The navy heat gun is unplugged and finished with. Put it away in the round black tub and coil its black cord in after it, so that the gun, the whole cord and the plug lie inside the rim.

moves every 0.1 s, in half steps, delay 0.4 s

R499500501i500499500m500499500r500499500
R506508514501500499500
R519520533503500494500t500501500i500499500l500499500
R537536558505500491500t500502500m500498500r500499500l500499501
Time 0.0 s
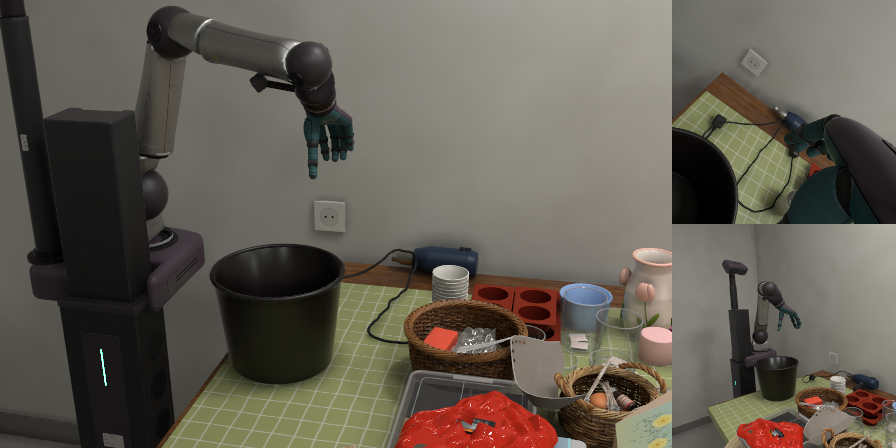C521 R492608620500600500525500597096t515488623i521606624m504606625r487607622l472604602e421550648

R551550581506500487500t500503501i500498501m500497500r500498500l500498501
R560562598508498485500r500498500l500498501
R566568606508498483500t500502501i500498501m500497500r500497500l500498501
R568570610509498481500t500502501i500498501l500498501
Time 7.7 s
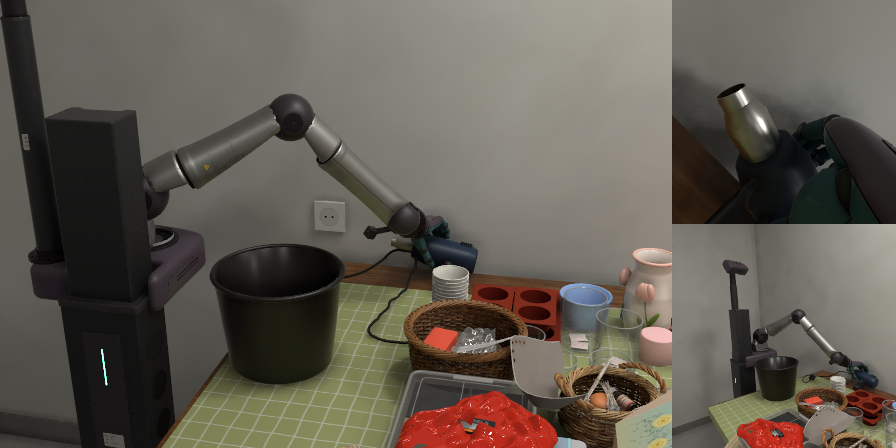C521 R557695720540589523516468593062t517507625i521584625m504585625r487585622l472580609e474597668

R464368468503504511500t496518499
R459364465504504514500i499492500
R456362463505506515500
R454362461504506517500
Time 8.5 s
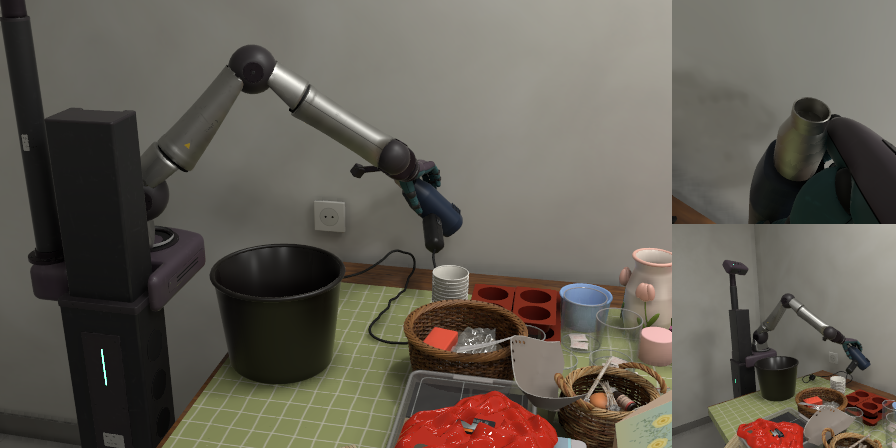C521 R546654711531591526524466591062t515507625i521583626m504585625r487584622l472580609e453568664

R411414419504504514500
R404430413502504513500t499517499
R396448409503504511500
R393462403502504510500
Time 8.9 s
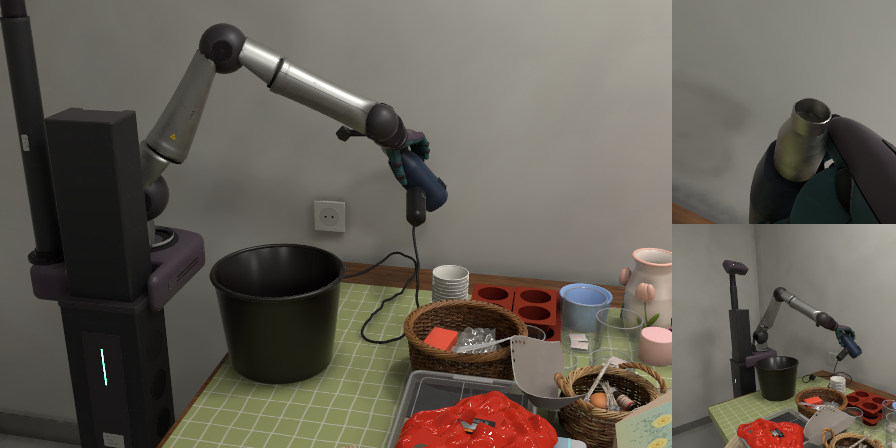C521 R537637703525593528529466589062t514506624i521582625m504585625r488584622l472580609e443560662

R391472403502502510500
R392478402502502510500
R392482402502502510500
R392484402500502508500
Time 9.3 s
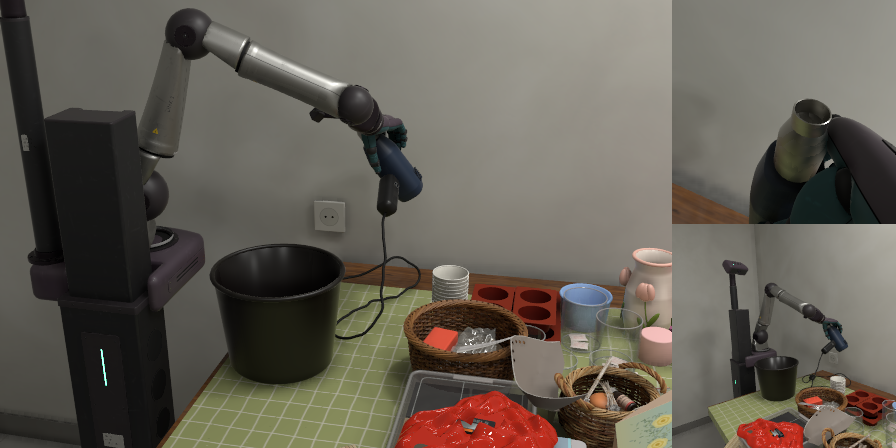C521 R522626689519594529533466588062t514506624i521582625m504585625r488584622l472580609e428552657

R392484402500502508500
R391484403500502508500t500518499
R390484401502502510500
R392484402502502510500t503517499i499494500r500498499
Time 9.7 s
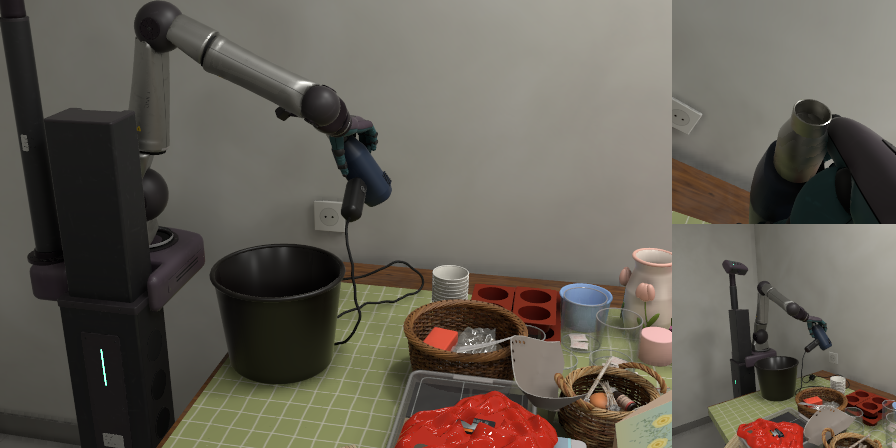C521 R504622673515594531537466587062t514506624i521582625m504585625r488584622l472580609e414548654

R395484405502502510500t505518499
R402486411500502508500
R417488428500502508500
R438490444500502506500
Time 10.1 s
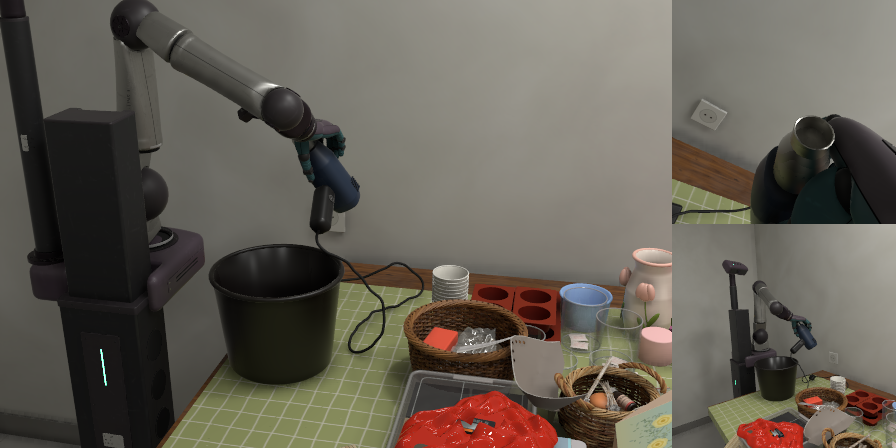C521 R486620657511594532539466586062t512506624i521582625m504586625r488585622l472580609e403546653

R463494466
hold
hold
R499498499499500501500
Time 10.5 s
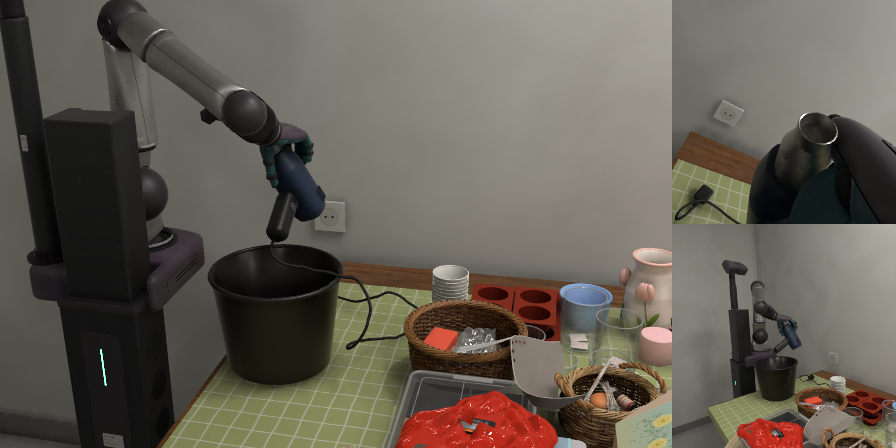C521 R469618642508594533542467585062t515507624i521582625m504585625r487584621l472580609e396546654

R500496500
hold
hold
hold
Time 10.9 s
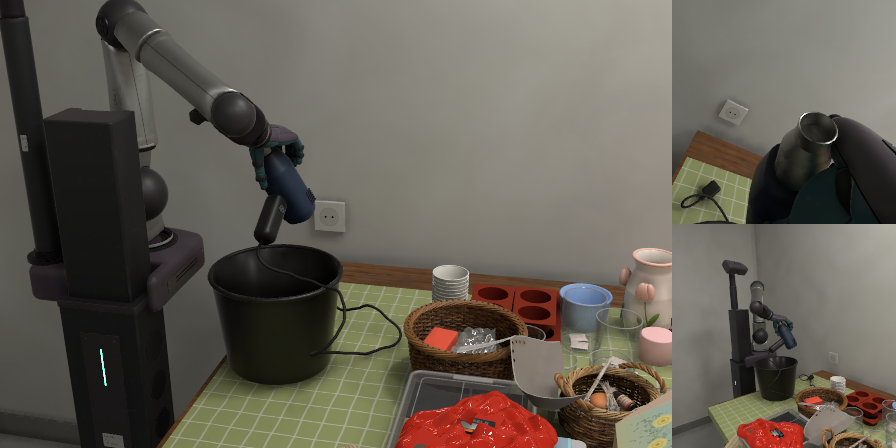C521 R467618640507594533542467584062t515507624i521583625m504585625r487584621l472580609e396546654

R491522498496508496500t501522498i500491500m500493499r501497500
R484548497490516491500t502536494i500484498m500489498r501496500
R477572495487522488500t503543490i500480497m500487497r501495500
R474582496485524487500t503543490i499480497r500494500
R481588494488518489500t503544489i499478496m500485497l500497500
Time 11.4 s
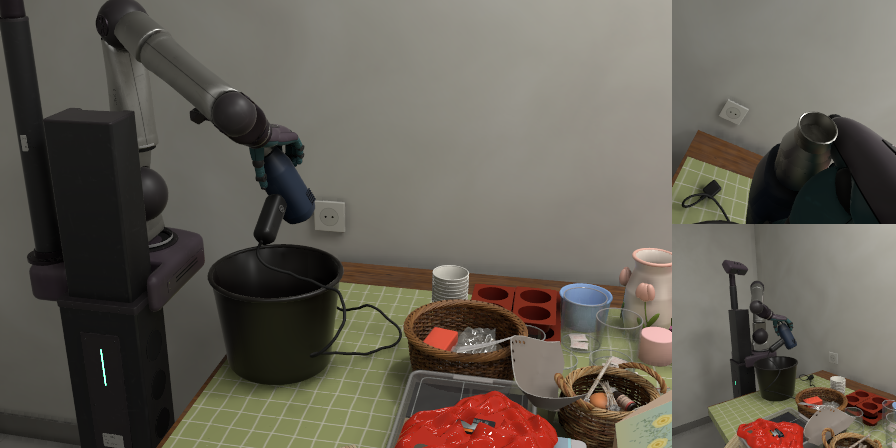C521 R467618639507594533542467584062t515507624i521583625m504585625r487584621l472580609e396546654

R487590494493512493500
R495590493t501544489
R500590492l500501500
R499590489
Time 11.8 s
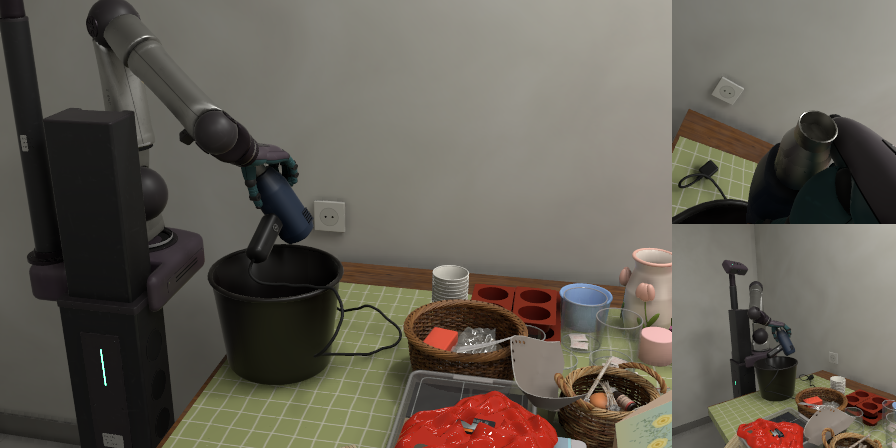C521 R464630638517595525550470581061t516508625i521582625m504585625r488584621l472580609e392546655

R499592486
R499592483
R499592480
R499590480
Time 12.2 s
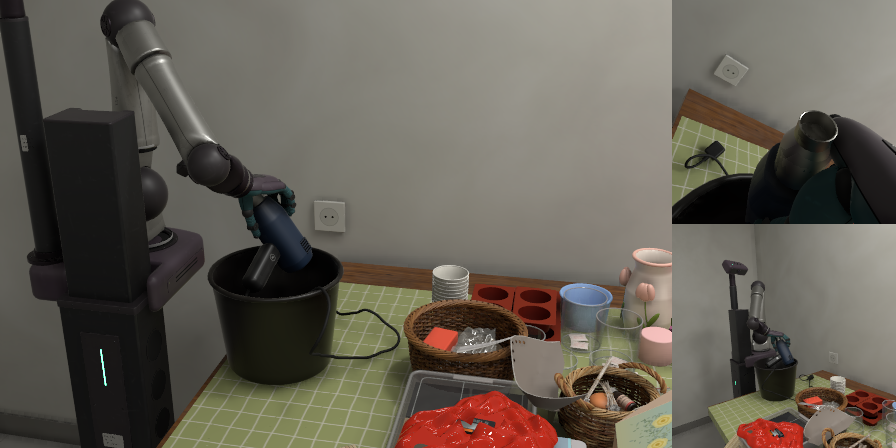C521 R463645637519595523552470580061t517508625i521582625m504585625r487583621l472578609e399546653

R499586483
R499572486t500544489l500499500
R499558489499500499500
R498546493
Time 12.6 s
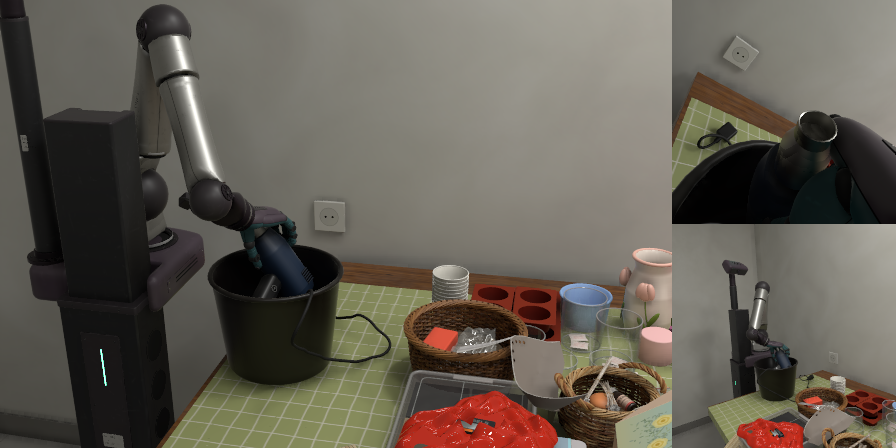C521 R463661634519595523552470580061t516508625i521582625m504585625r487583621l472579609e417549646

R498542496
R497540497
R500538497e550532483
R499526499e541524494
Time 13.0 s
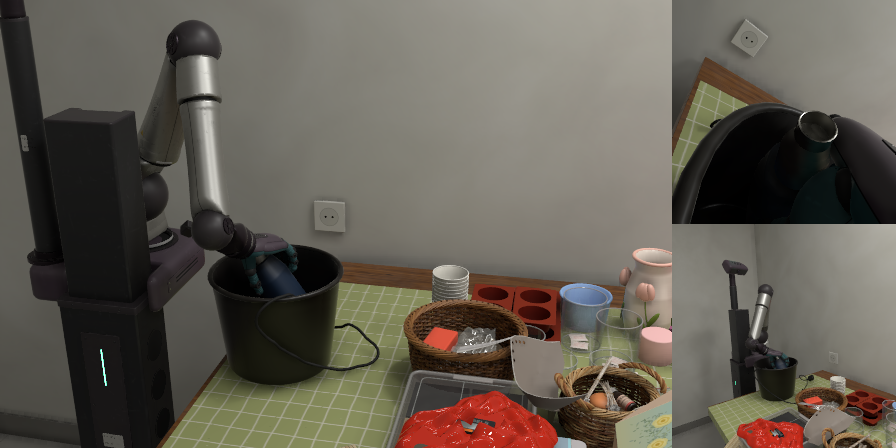C521 R464674632519595523552470580061t516508625i521582625m504585625r487583621l473578609e434557637

Re526516502
Rt500543489m501485497l500501500
hold
hold
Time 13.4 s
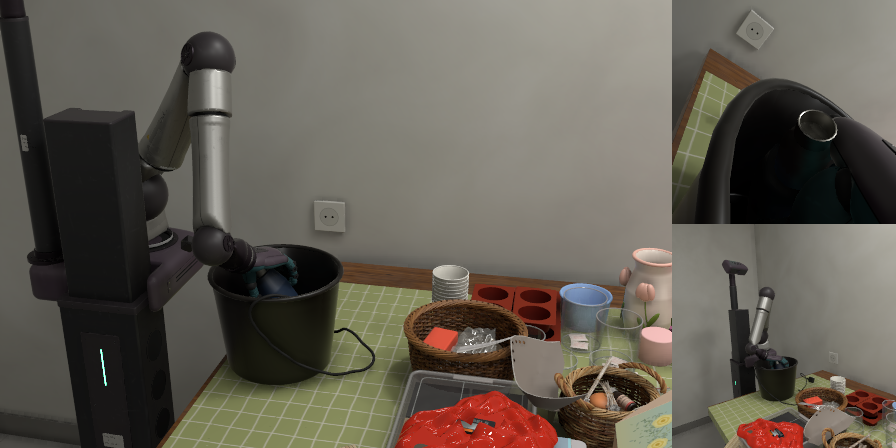C521 R463681631519595523552471580061t516508625i521582625m504585625r487584622l473578609e442561634

R500500500t499533494i500483498m500489498r501496500
Rt499512500i500494500m500496500r500498500
Rt500499500i500501500m500501500r500501500l500501500
Rt500497500i500503500m500503500r500503500l500503500
Rt500496500i500505500m500505500r500505500l500505500
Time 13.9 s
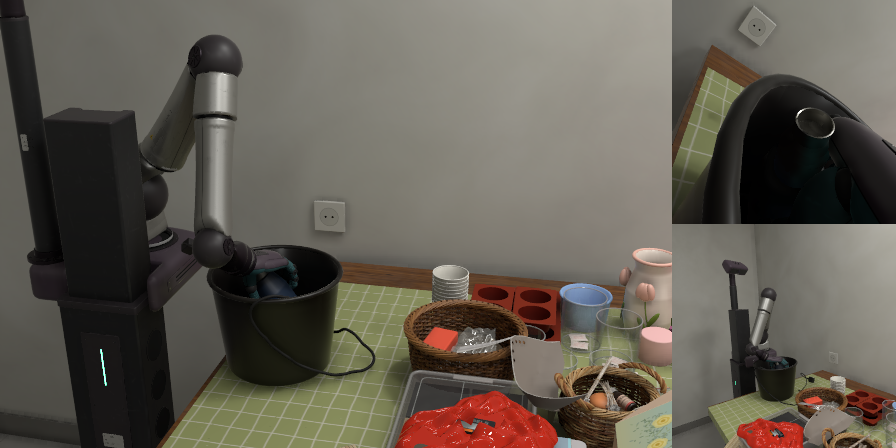C521 R463681631519596522552471580061t515508625i521582625m504585625r487584622l473579609e443562635

Rt500489499i500511500m500512499r500510500l500515498
Rt500493499i500511499m500508499r500507500
Rt500497500i500505500m500502500
R497496500t500502500i500499500m500497500
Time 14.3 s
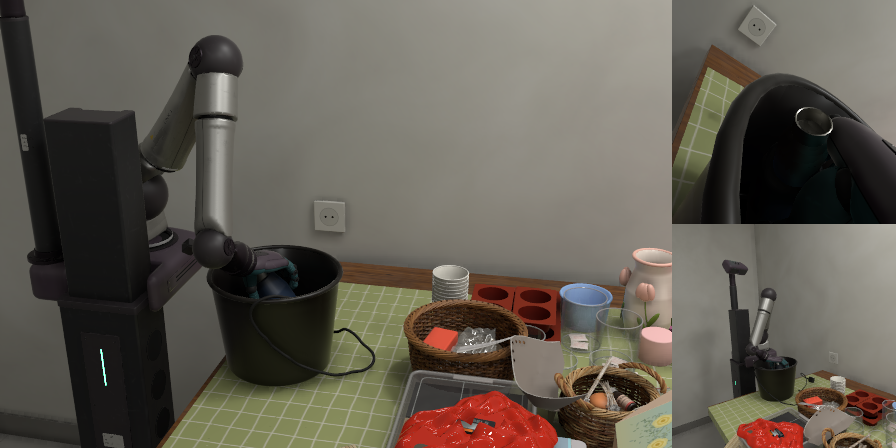C521 R464682631519596522552471580066t515506625i521585625m504587626r487585622l473580609e443562635

R496476496
R491454489
R488434486
R485424484
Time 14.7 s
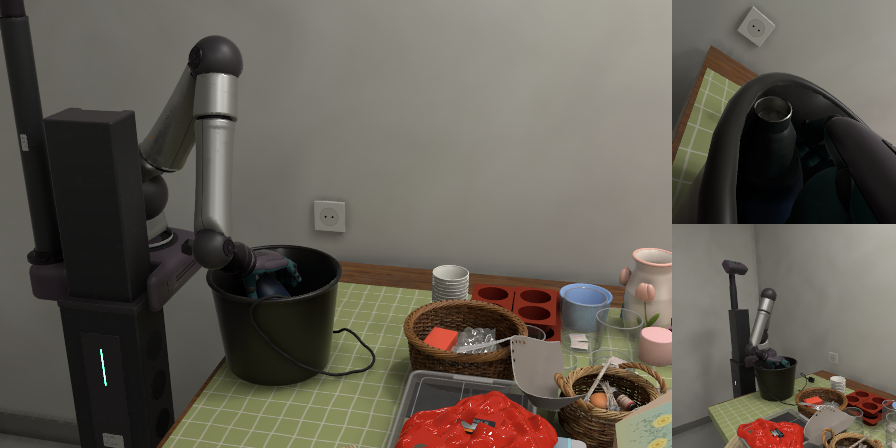C521 R463681631520595522552470580083t515498624i521596625m504596625r487594622l472594607e443562635

R487420485
R487420485
R488416486
R491412489
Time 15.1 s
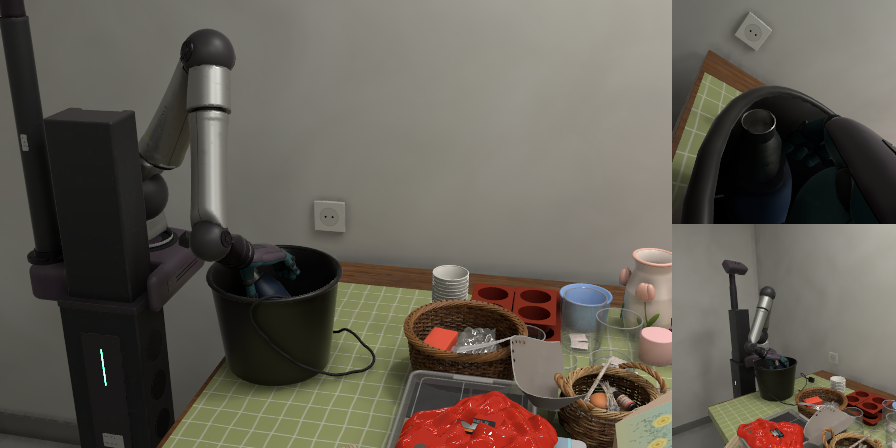C521 R462676630520595522552470580078t515500624i521593625m504594625r487594622l473595607e438558637

R495398493
R504386493499498501500t500502500r500498500l500499501
R523388480492490503500t500508501i500497500m500498500
R549400464486480506500t500505500i500495500m500495500r500496500l500496501
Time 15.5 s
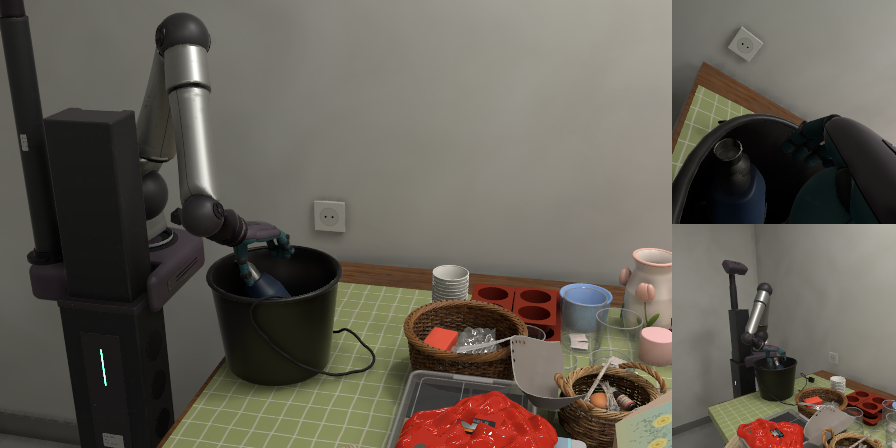C521 R460662627520595522552470580078t515500624i521593625m504594625r487594622l473595607e425552643

R578432444479468508500t500509500m500497500
R597460432474462511500t500520499i500490501m500494500r500495500l499497501
R607482424471458511500t500503500i500498500m500499500
R609490421468456511500t500511499i500492500m500494500r500494500l499498499
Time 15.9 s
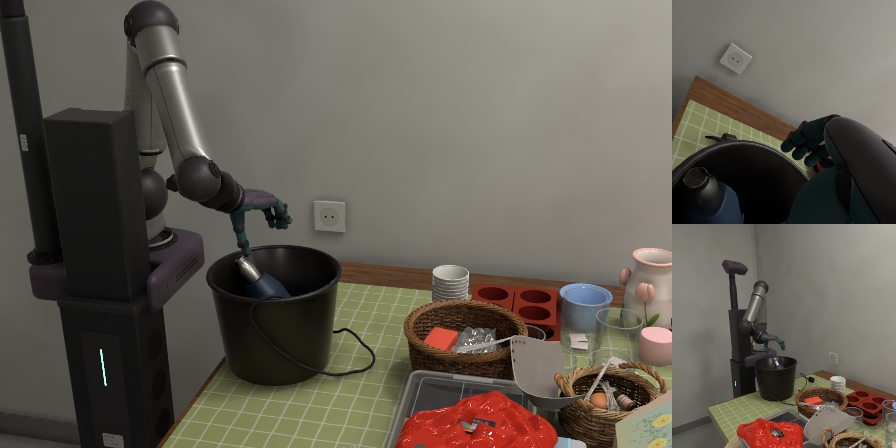C521 R461644625519596521551472581076t515502624i521593625m504593625r487592622l473593608e410547649

R611494422468454511500t500493500i500499499m500495500
R608494423468454511500t500498500i500496500r500495500
R601494427469458510500i500499500m501500500l500498500
R592494432471462509500t499500500i500497500m500496500r500497500l500497500
